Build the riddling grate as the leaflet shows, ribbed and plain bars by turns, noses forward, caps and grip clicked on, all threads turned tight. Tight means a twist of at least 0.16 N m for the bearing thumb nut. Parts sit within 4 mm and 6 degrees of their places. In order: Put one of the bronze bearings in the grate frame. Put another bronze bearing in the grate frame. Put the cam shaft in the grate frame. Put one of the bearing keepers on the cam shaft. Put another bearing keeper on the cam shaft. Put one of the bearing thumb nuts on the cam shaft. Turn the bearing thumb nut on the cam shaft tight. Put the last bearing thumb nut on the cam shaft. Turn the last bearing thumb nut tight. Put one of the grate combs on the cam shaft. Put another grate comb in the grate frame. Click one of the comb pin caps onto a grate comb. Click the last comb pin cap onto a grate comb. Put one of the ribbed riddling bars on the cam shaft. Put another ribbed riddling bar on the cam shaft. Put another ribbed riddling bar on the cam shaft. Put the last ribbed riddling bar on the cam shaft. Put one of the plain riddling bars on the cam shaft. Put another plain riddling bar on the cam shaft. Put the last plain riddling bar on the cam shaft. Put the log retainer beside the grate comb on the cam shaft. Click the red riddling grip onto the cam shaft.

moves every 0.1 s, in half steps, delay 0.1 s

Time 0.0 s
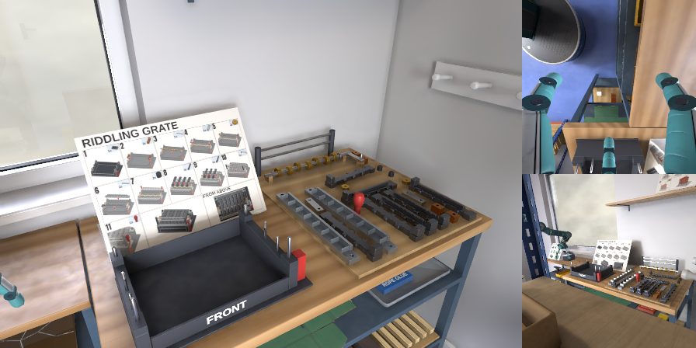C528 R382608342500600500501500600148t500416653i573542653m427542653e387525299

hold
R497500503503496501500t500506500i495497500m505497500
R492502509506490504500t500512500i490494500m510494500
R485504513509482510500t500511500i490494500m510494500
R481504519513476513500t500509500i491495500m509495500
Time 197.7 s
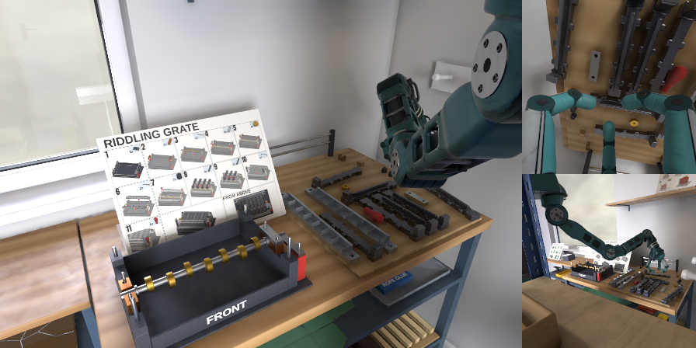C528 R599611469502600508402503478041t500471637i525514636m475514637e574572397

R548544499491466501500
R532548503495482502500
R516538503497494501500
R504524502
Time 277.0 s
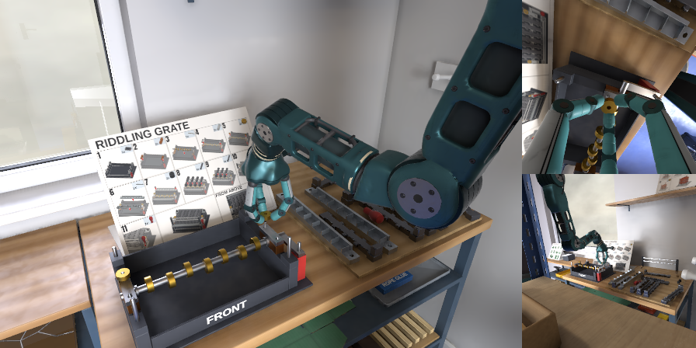C528 R501607410500600500535500406019t500483651i516509652m484509651e554554347

Ri491491494m509490494
R500502500i491491495m509490495
R498506499497500501500i491491495m509490495
R500508500i491491495m509490495
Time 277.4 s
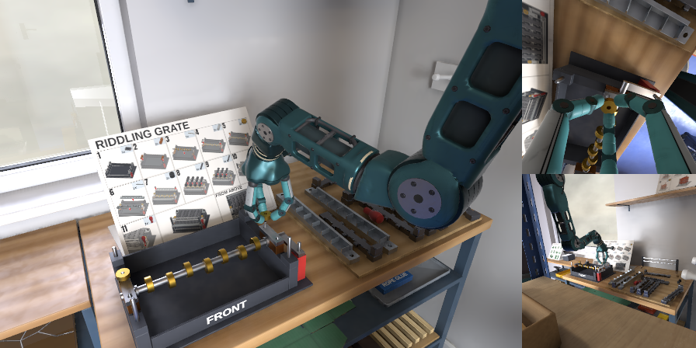C528 R501607410500600500535500406019t500483651i515509651m484509651e554554347

R499508502i491491494m509490494
R500510500i491491494m509490494
R500510500i491491494m509490494
R500510500i491491495m509490495
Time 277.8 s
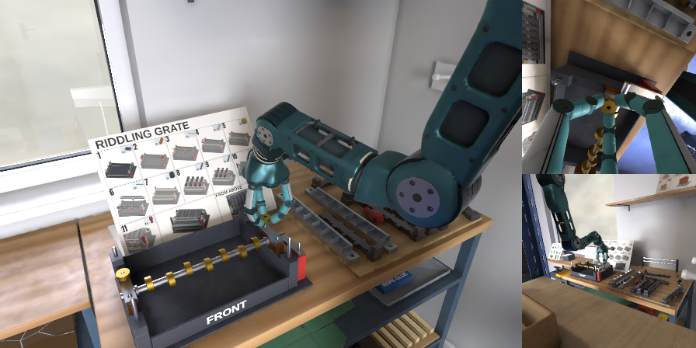C528 R501609410500600499535499406019t500483651i515509651m484509651e554554347

R500510500i491491495m509490495
R500510500i491491495m509490495
R500510500i491491494m509490494
R500508500i491491494m509490494
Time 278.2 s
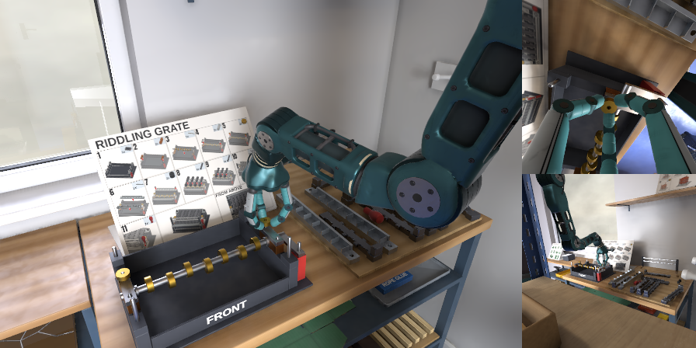C528 R501611410500600499535499406019t500483651i516509651m484509652e554554347

Ri491491494m509490494
Ri491491495m509490494
Ri491491495m509490494
Ri491491495m509490494
R500500500500506500500t500511495i487488492m513488492
R500496500503516499500t500512494i486487491m514487491
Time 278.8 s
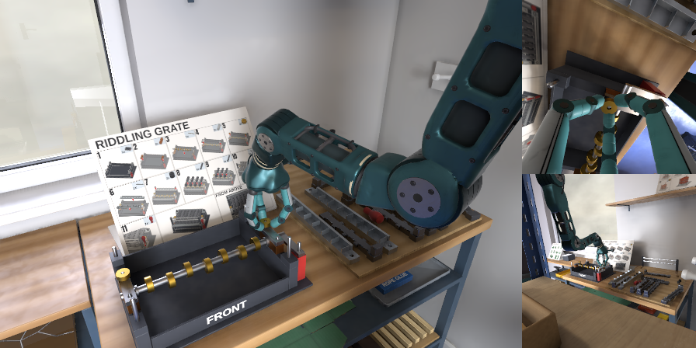C528 R501611410500600499535500406019t500483651i516509651m484509651e554554347

R500496500503540499500i486487491m514487491
R500496500500568500500i486488491m514487491
R500496500500588500500i486488491m514487491
R500496500500596500500i486488491m514487491
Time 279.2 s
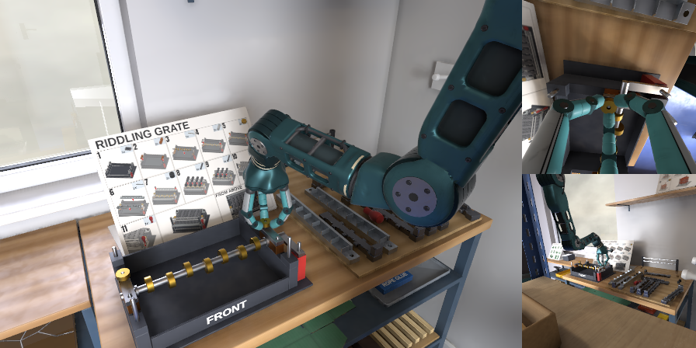C528 R501611410500600500508500400019t500483651i515509651m484509651e551553348

R500496500500596500500i486488491m514487491
R500496500500594500500i486488491m514487490
R499496502500596500500i486488491m514487490
R499496502500596500500i486488491m514487490
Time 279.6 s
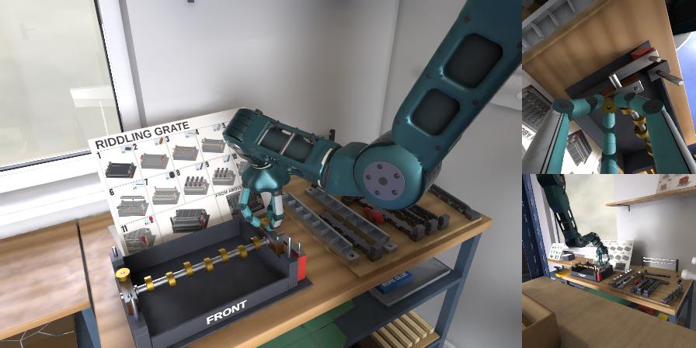C528 R501611410500600500443500418019t500483651i515509651m484509651e543550353

R499496502500596500500t500506497i493494496m507493496
R499496502498596499500t500501500i499500500m500500501
R499496502498550499500t500499500i501500500m499501500
R499498502500470500500t500498500i501501500m499501500
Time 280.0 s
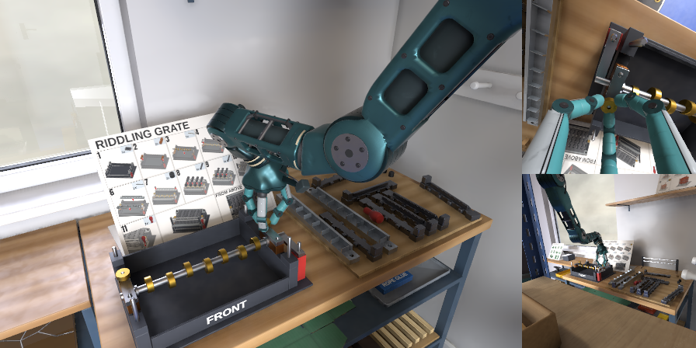C528 R501611410500600501404500473020t500482652i516509652m484509652e534544362

R500500500499410502500m498501499
R501500498500390500500i500500499
R501500498500386500500
R501502498500388500500
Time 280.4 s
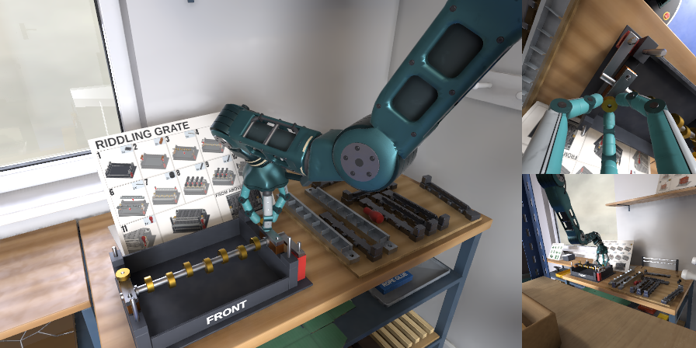C528 R501611410500600500425500434024t500480652i518510652m482510651e539548357

R503502499500388500500
R502500501500388500500
R501500498502388501500t500498501i498499501m502499501
R501500498501394503500
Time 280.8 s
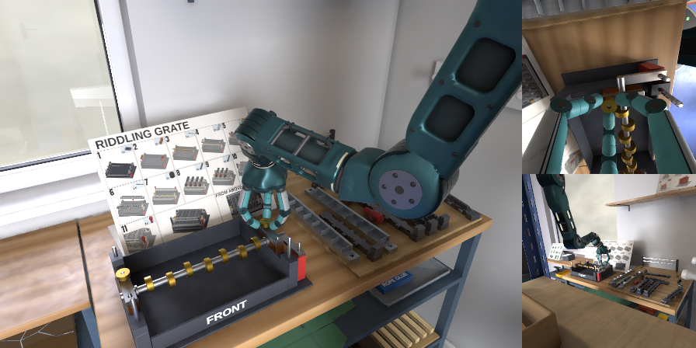C528 R501611410501600499496499400025t500480652i518510651m482511651e549553349

R502500501501412503500i497498501
R501500503502452501500i496498500m503498500
R500500500500502500500i501500500m504498500
R501502498498554499500t500504498i495497497m505497497
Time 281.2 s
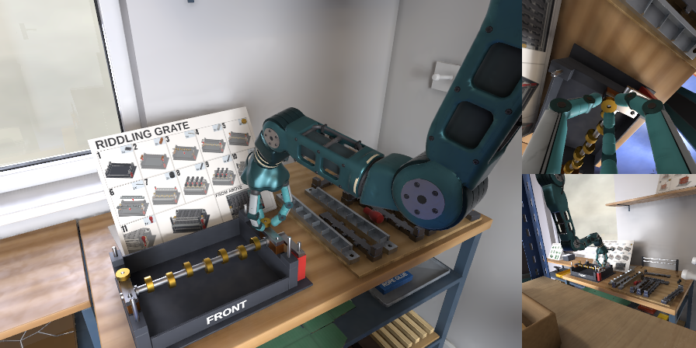C528 R501611410500600501552501415024t500478653i516509653m483510653e555554346

R500502500498588499500t500510496i488493493m512493494
R499500502500606500500t500515493i481489489m517490489
R499500502502612501500t500514494m517490490
R498498504503614499500
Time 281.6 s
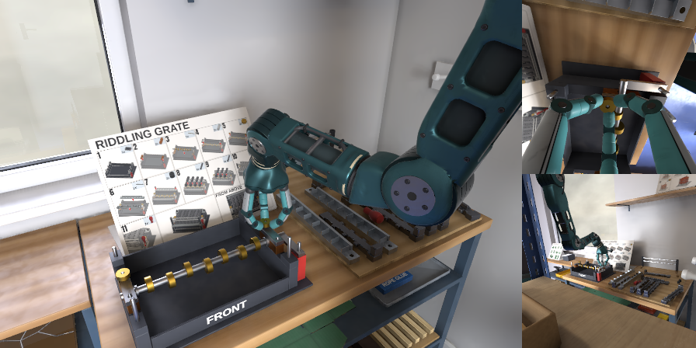C528 R501611410500600499502499400019t500481651i514508651m485509652e551553348

R498498504501614498500m517490490
R498498504501614498500
R500498504500614500500t500508496i489494494m511493494
R500498504498614499500t500502499i497498499m503498499
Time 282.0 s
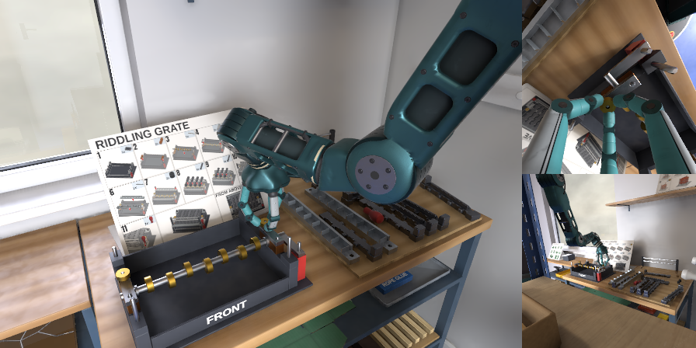C528 R501611409499600501429500429018t500481651i514508651m485509651e540549355

R502498505498588499500t500499500i501500500m499500500
R503498503499508497500t500499500i501501500m499501500
R502498501498430499500t500498500m498501500
R503500499498394499500i499500499
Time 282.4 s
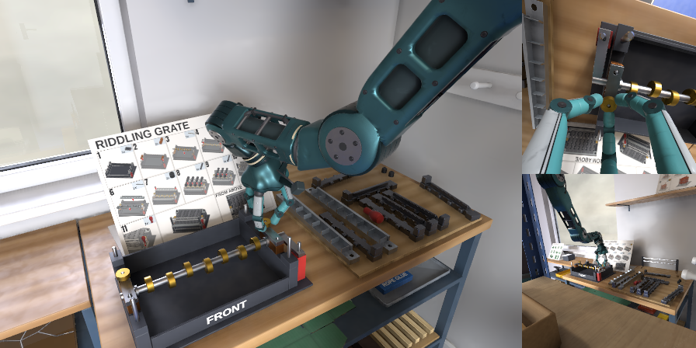C528 R501611410500600501404500473022t500480652i517510652m484509652e534544362

R503500499500388500500
R503500499502386501500t500501500
R501500498502386501500t500501500
R500500500500388500500i499499499
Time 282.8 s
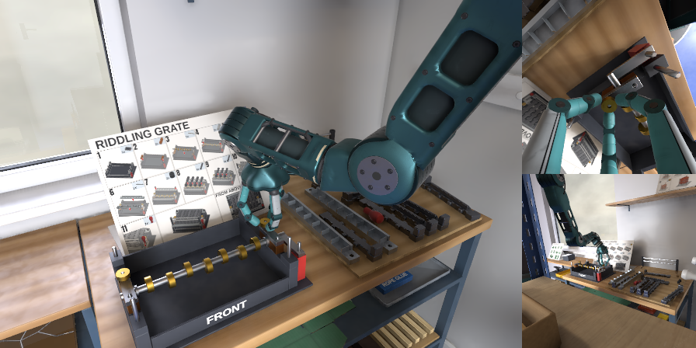C528 R501611410500600500452500412025t500479652i517510652m483510652e543550353

R500500500500390500500t500502501i498499501m502499501
R502500501502394501500t500503501i497499501m503498501
R502500501501402503500t500504501i502501501
R500500500501440503500t500502499i497498498m503498498
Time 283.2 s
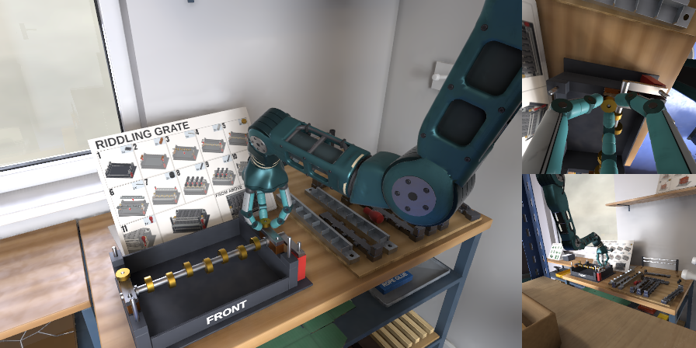C528 R501611410501600500528500404022t500480653i517510653m483510653e553554347

R500502500500486500500t500508496i490494494m510494494
R501502498500540500500t500512493i483490491m517490489
R501500498500580500500t500510495i488493494m514492492
R501500498500602500500i487493494m514492492
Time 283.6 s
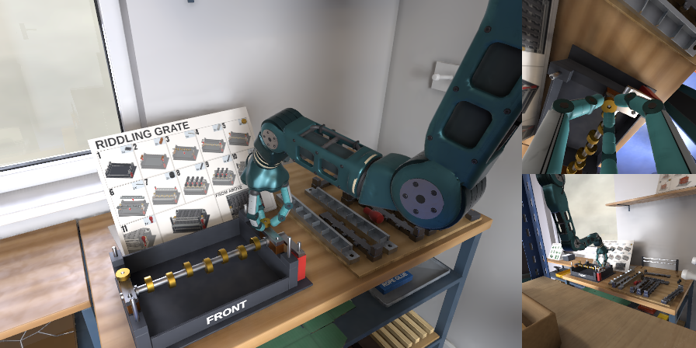C528 R501611410500600500542500409019t500482652i515509651m485509652e554554346

R500500500500610500500t500511495i486492493m516491492
R500500500500614500500t500513494i484491491m517490490
R500498500500616500500t500513493m518489489
R498498499499616497500i484491491
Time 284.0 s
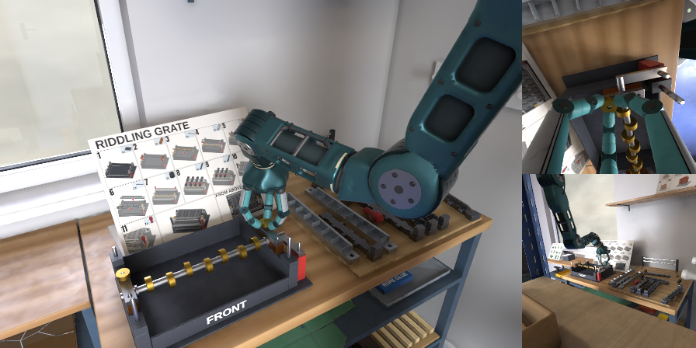C528 R501611410499600500469500405019t500482652i515509651m485509652e546552351

R498498499499614497500t500511495i487492493m515491492
R498498499498614499500t500504499i495497498m506496498
R499498502500604500500t500499500i501500500m499500500
R499498502499532497500t500499500m499501500
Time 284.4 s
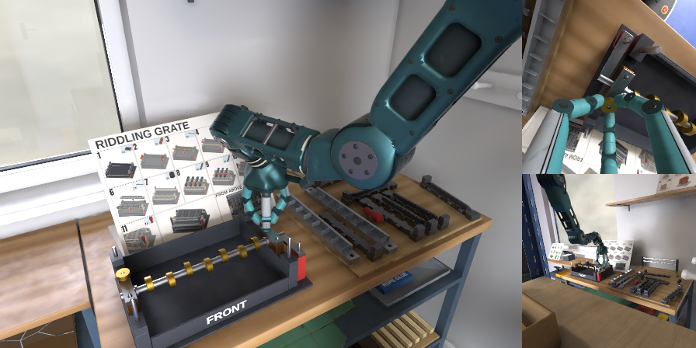C528 R501611410499600500409499458019t500482652i515509651m484509652e536546360

R499500502499448497500t500498500i501501500m498501500
R500500500498400499500t500498500i501501500m498501500
R501500498500388500500
R503498499502388501500i501501499
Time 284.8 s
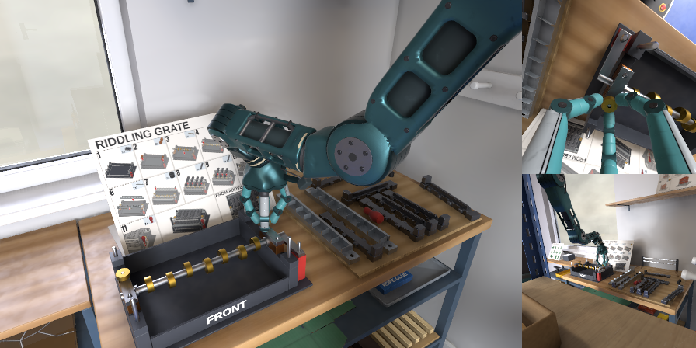C528 R501611410500600500417500444024t500480652i517510652m483510652e537547358

R503500499502388501500
R503500499500386500500t500499500m499501500
R500500500500388500500t500501500i500500501m502499500
R500500500500390500500t500504500i498499501m504497500
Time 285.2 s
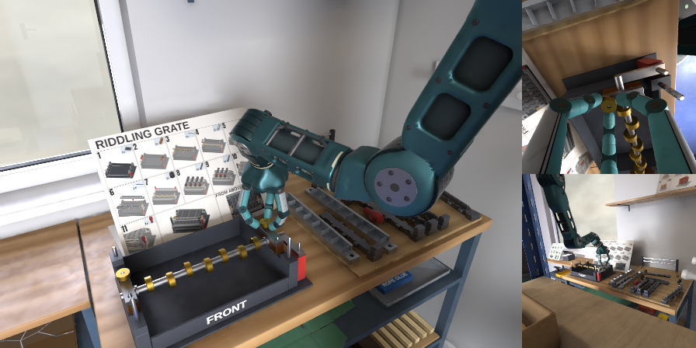C528 R501611410500600500484500401026t500479652i518511651m482511653e548552350

R502500501501398503500
R502500501501430503500t500499500i496498500m504497500
Ri496498500m500500499
R503502499500524500500t500501500i499499500m503498499
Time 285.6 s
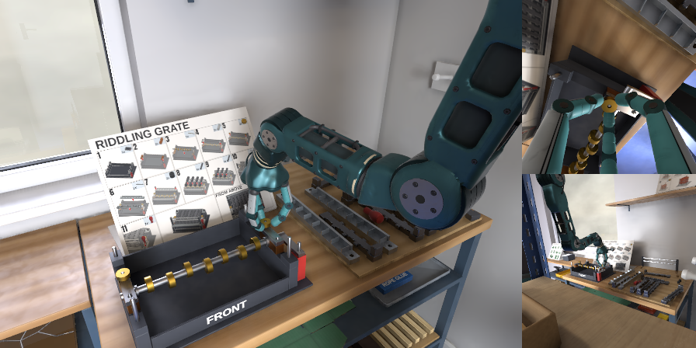C528 R501611410500600501550500413022t500481652i517510652m483510654e555554346

R503502499498570499500t500508498i492495496m511494495
R500502500498598499500t500514495i486492492m518490491
R499500502500610500500t500517492i482490489m521488488
R500500500500612500500
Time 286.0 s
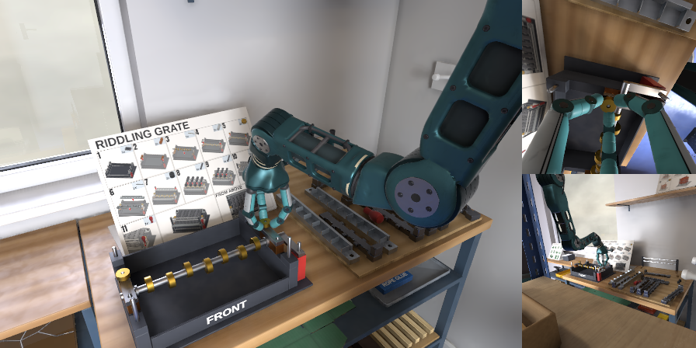C528 R501611410500600500514500401019t500481652i515509652m484509653e552553348

R500500500500612500500
R500500500500614500500
R500500500501614498500t500514493i484491490m519489489
R500500500498612499500t500507497i492495496m509495495
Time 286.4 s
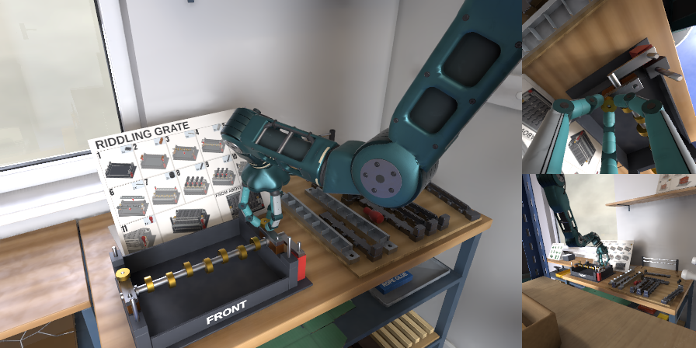C528 R501611410499600500438500422018t500482652i515508652m485509653e541549354

R500500500498612499500t500499500i500500501m500500501
R502498501498584499500i501500500m499501500
R502498501499542497500t500499500i501501500m499501500
Rt500498500i502501499m499501499
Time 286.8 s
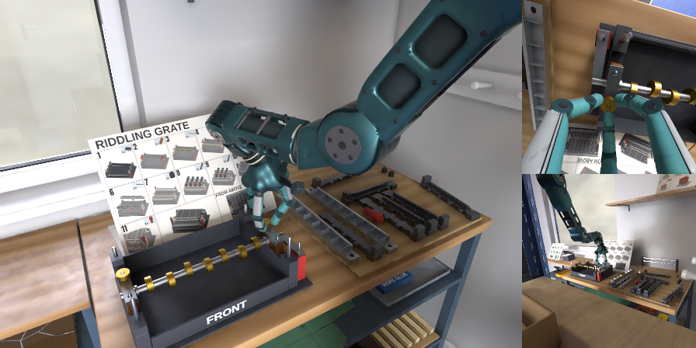C528 R501611410500600500401500484022t500480652i516509653m484510654e533543364

Rt500497500i502501499m498501499
hold
R500500500500486500500
R499502502499446502500i501501501m498501500
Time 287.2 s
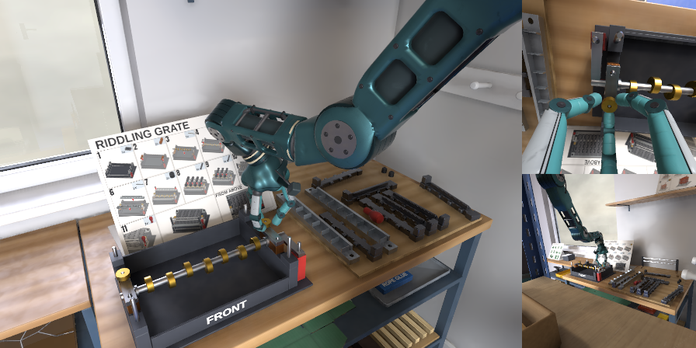C528 R501611410501600500401501489026t500478652i518510651m482511653e532542365

R498502499499408502500
R501500498502390501500i501501501
R501498498502386501500t500499500
R503498499502388501500
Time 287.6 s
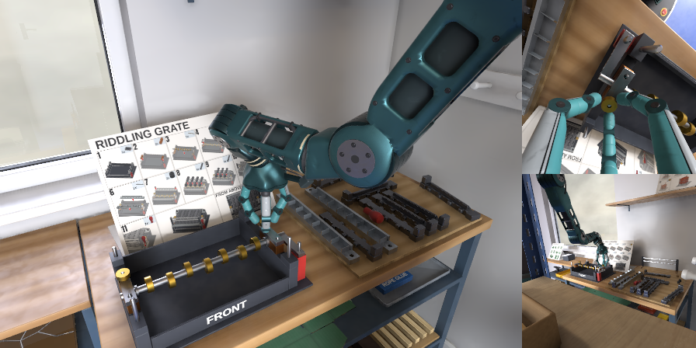C528 R501611410500600500421500439029t500478652i519511652m480511653e538547358

R502500501500388500500
R502502501500388500500
R500500500502388501500t500504500i497498500m504498500
R500500500501392503500t500505500i496498500
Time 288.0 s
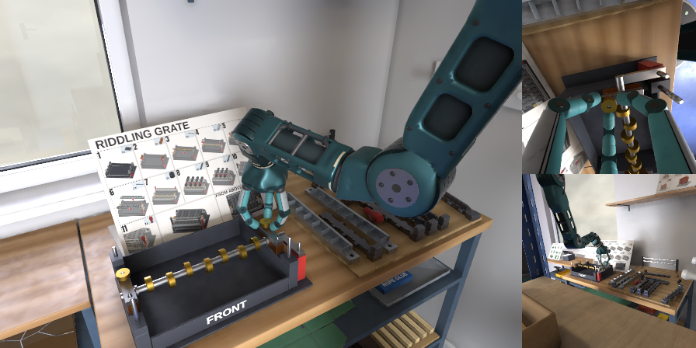C528 R501611410501600499490499401030t500477652i519511652m480512653e549552350

R500500500501404503500i496497500m505497500
R502500501502440501500t500505500i495497500m505497500
R502500501502486501500t500502499i497498498m504498498
R500500500500540500500t500508496i490494494m511494494
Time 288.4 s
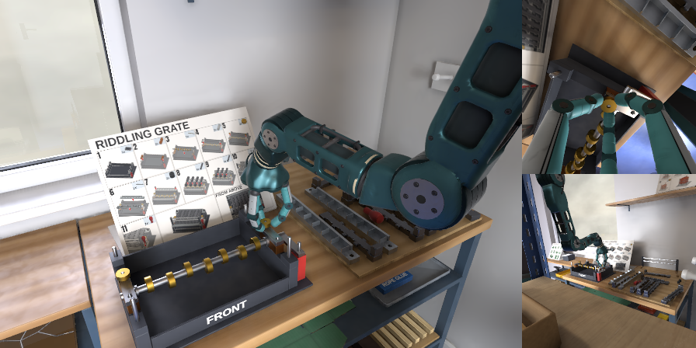C528 R501611410500600500551500414022t500481653i516509653m483510653e555554346

R500502500497580501500t500513493i483490489m518490489
R499500502500602500500i484491491
R499498502500610500500t500514493i483490490m518490489
R499498502501614498500t500514493
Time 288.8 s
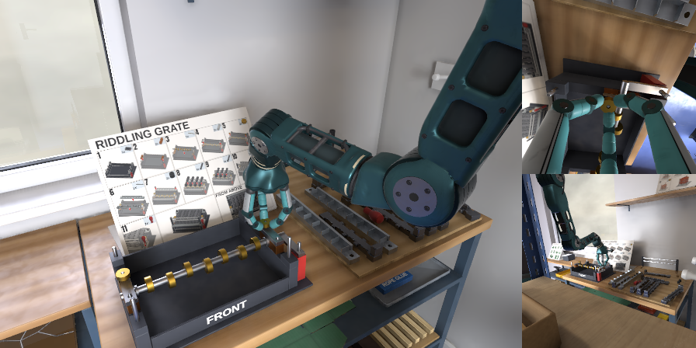C528 R501611410500600500508500400018t500482652i514508651m485509652e551553348

R499498502500614500500i484490491
R499498502500614500500
R501498503500612500500t500511495i487492493m514492492
R501498503498614499500t500504498i495497497m505497497
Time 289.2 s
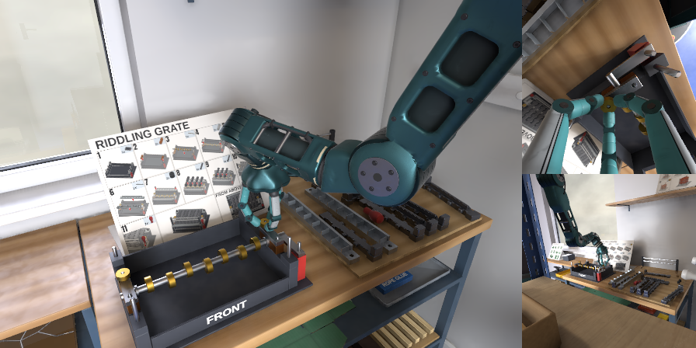C528 R501611410499600500433500425018t500482652i514508651m485509652e541549355

R501498503498604499500t500499500i500500499m499500500
R502498501499532497500t500499500i501500500
R502498501498448499500t500498500i501501500m499501500
R501500498498400499500t500497500i501500500m498501500
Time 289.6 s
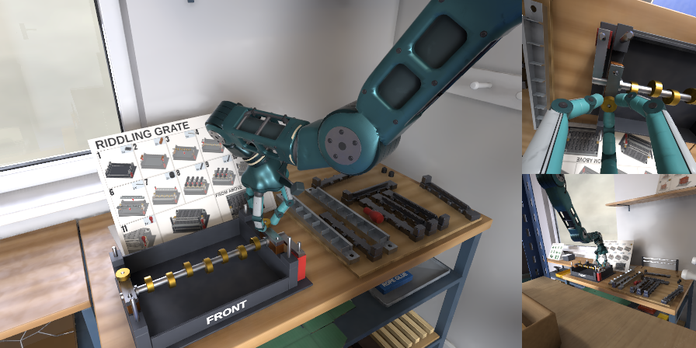C528 R501611410500600501403500476022t500481652i517510652m484509652e533544363

R503500499500388500500i500500499
R501500498500386500500t500499500
R501500498500386500500i501501500m498501500
R500500500500388500500
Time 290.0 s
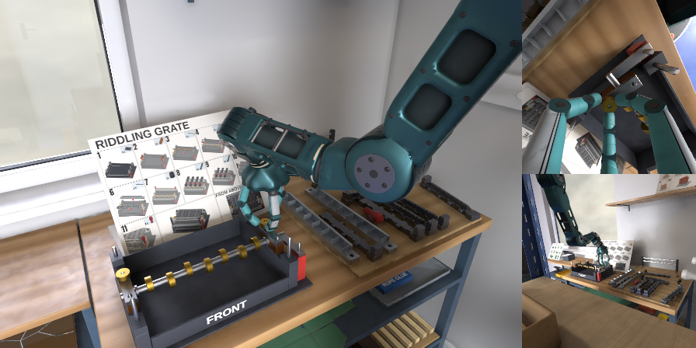C528 R501611410500600500446500416026t500478652i517510651m482510652e542550354

R502502501499388502500t500501500i500500501m501499500
R500500500499390502500t500504501i497498501m504498501
R501500498501396503500m504498500
R500500500501428503500t500504500i496498500m504498500
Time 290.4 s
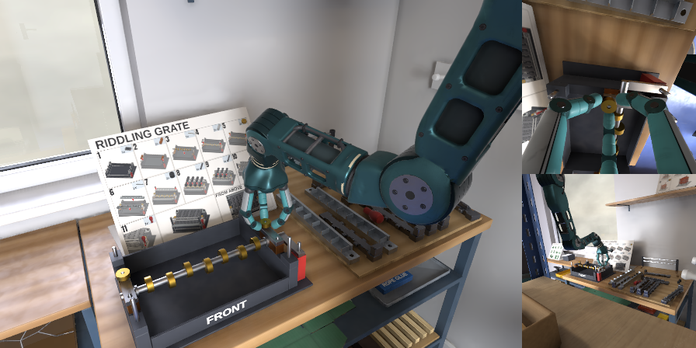C528 R501611410501600499523499403025t500479652i518510652m482510652e552554348

R502500501501472503500t500502499i497498499m503498499
R500502500500524500500t500508496i491495495m510494495
R500502500500570500500t500511494i486492492m515491491
R498500499500598500500i487493493m514492492
